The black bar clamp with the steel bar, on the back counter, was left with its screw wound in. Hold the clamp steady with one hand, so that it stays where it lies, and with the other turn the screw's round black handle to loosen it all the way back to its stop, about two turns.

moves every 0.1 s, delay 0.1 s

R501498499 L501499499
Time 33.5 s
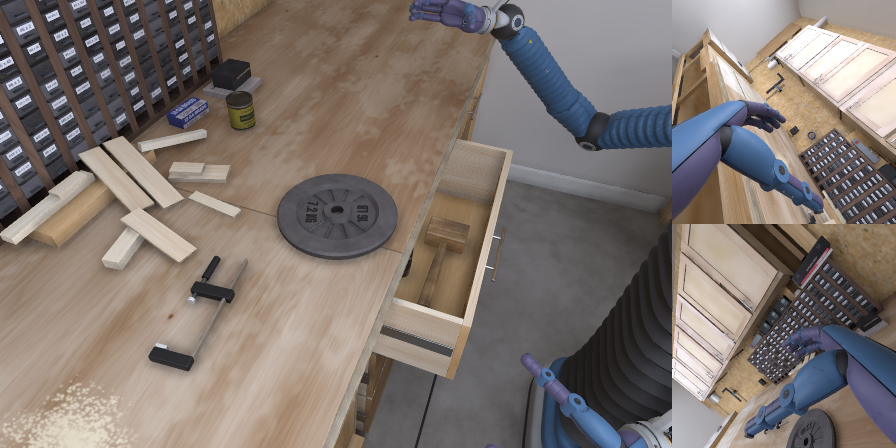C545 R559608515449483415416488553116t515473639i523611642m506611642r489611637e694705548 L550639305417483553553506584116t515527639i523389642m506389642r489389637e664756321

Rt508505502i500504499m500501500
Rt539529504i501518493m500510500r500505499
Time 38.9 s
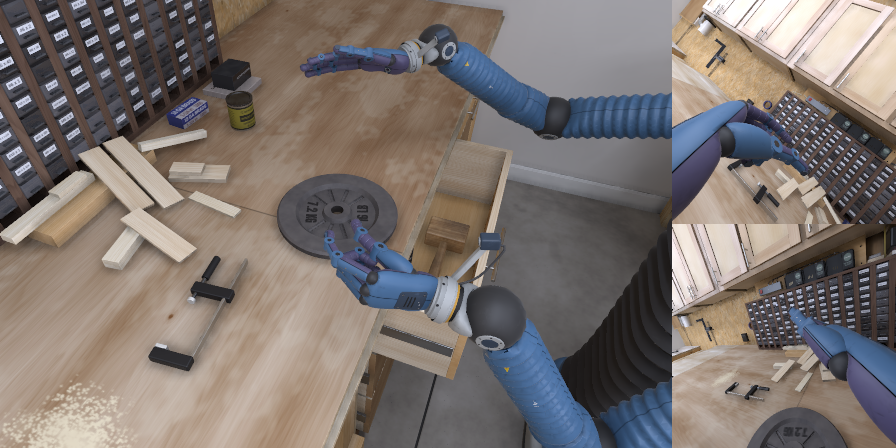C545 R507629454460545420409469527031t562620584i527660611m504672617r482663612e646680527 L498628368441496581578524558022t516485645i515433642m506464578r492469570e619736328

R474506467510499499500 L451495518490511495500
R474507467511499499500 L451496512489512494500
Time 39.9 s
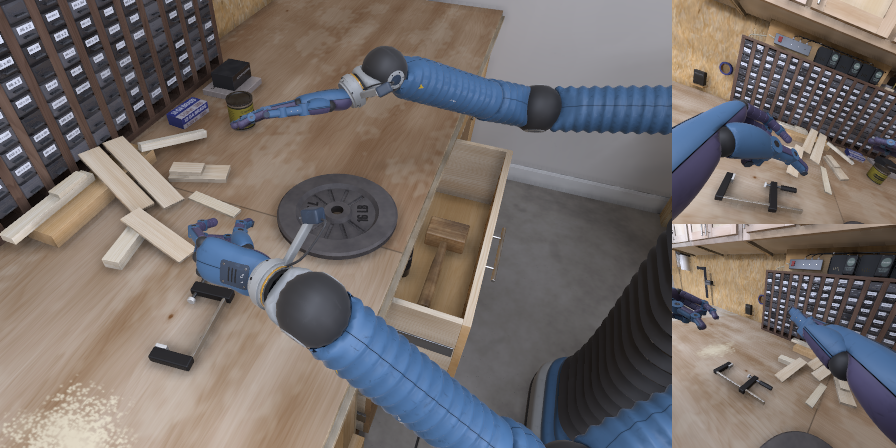C545 R478639419467575443406466509031t562620584i527660611m504672617r482663612e621654497 L456631370487541590598517507022t516485645i515433642m506464578r492469570e583687301

R475504466515498498500e479453456 L474500486488513494500
R477504468515498499500e482446458 L475501487488513494500
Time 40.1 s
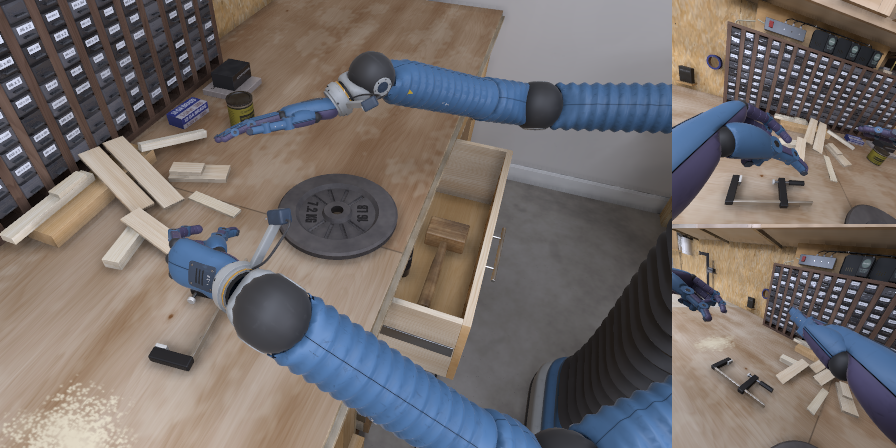C545 R473641412470582451405467503031t562620584i527660611m504672617r482663612e617645489 L450633367497549587599513496022t516485645i515433642m506464578r492469570e578677303

R480501473515499499500e484446454 L477501487487513494500
R482500476514499499500e488455447 L479501488487512494500
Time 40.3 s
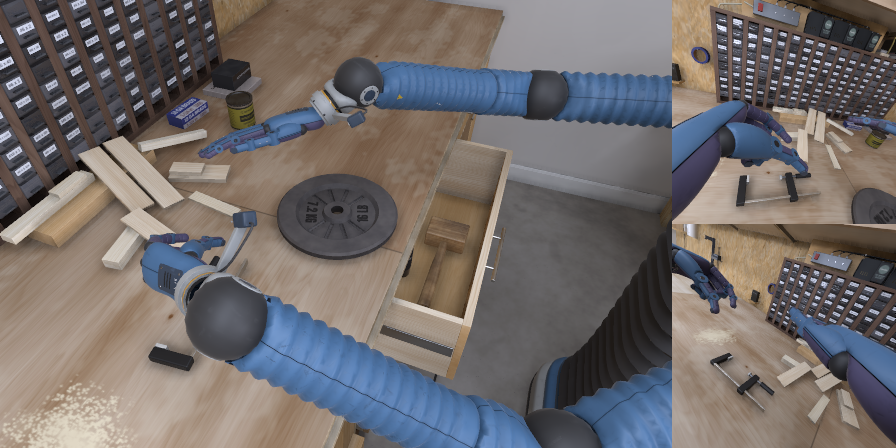C545 R468643406472587459405468499031t562620584i527660611m504672617r482663612e614634481 L446634364508557582599508485022t516485645i515433642m506464578r492469570e573665306

R488499483512499499500e491467451 L484500490490510495500
R493498490508499499500e495478460 L490499493493507497500
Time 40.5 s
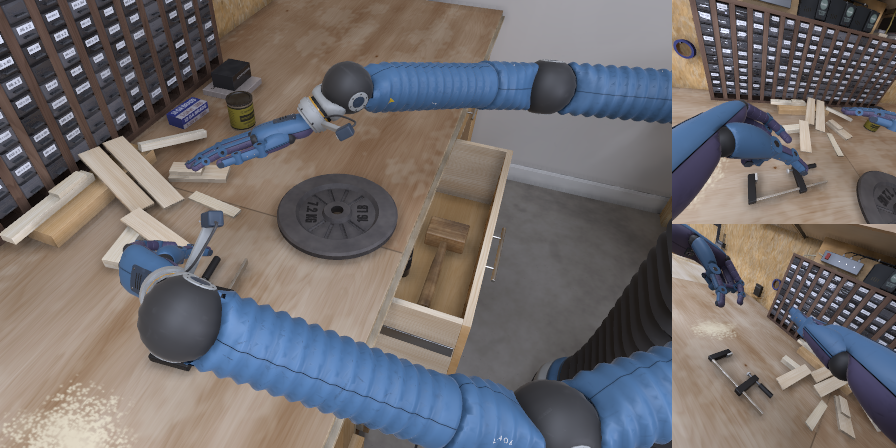C545 R465643402473591467405470495031t562620584i527660611m504672617r482663612e612626473 L442635361517562577597502476022t516485645i515433642m506464578r492469570e569652310

R498497496504500500500 L497498496496503499500
hold
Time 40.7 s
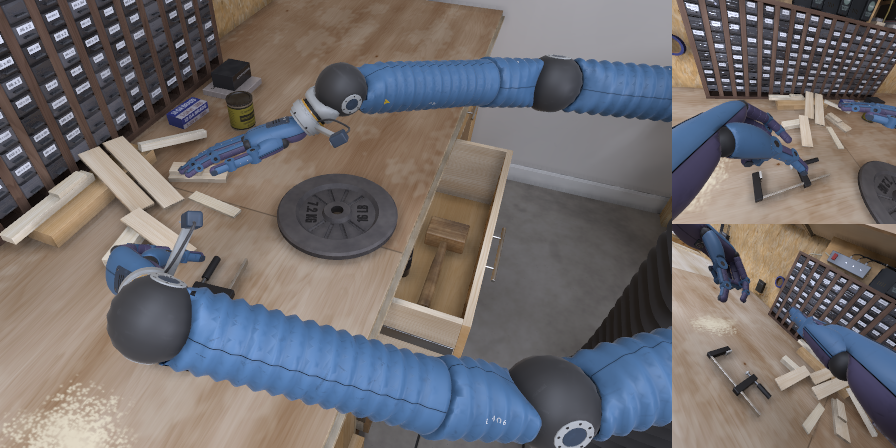C545 R464643401474592470405470494031t562620584i527660611m504672617r482663612e612623469 L441635360521564574596500473022t516485645i515433642m506464578r492469570e568646312

hold
hold
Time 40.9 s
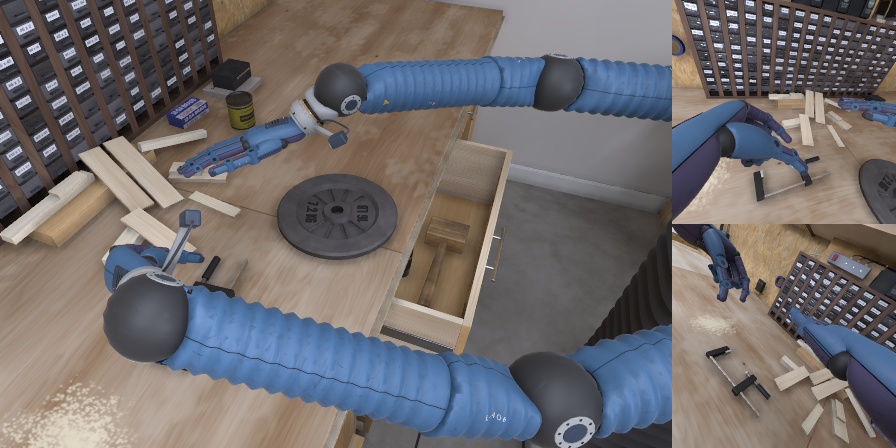C545 R464643401473592470405470494031t562620584i527660611m504672617r482663612e612623469 L441635360520564574596500474022t516485645i515433642m506464578r492469570e568647312

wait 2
R504497501 L503497501
R505496501 L504495502
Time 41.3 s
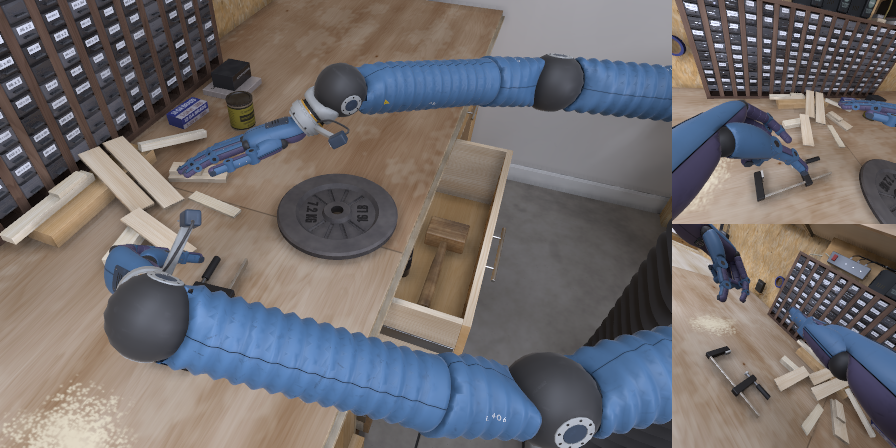C545 R464643401473592470405470494031t562620584i527660611m504672617r482663612e612623470 L441635360520564574597500474022t516485645i515433642m506464578r492469570e568647312

R505496501
hold
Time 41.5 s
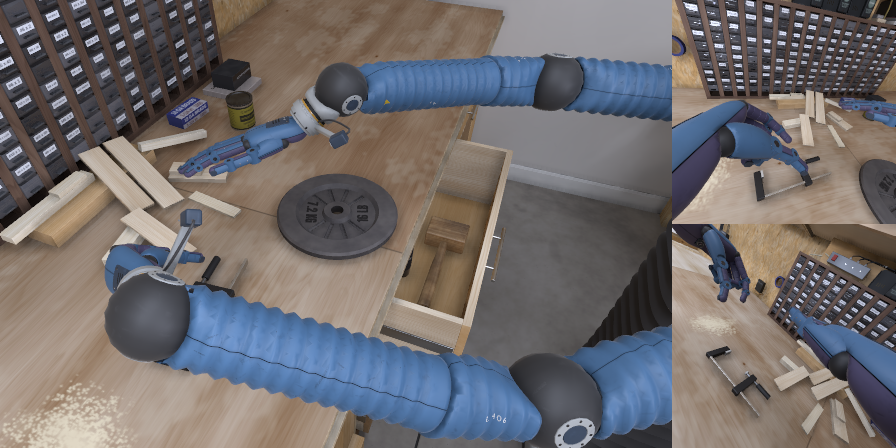C545 R464643401473592470405470494031t562620584i527660611m504672617r482663612e612623470 L441635360520564574597500474022t516485645i515433642m506464578r492469570e568647312

hold
hold
